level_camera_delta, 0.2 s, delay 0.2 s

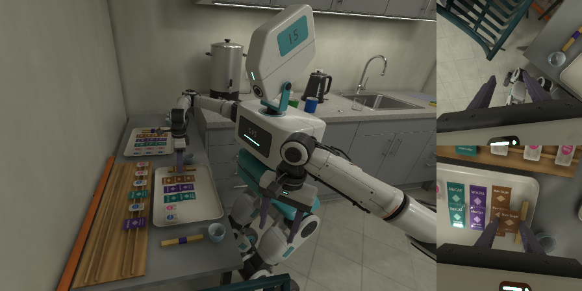R -156 594 862, -1 100 0, -22 0 98, 53. L 185 483 414, 0 100 0, -85 0 53, 70. Base. Camera 650, 2 48 88, 100 -5 0

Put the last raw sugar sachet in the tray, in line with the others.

R582514487500499499497 L500500500 B500500500
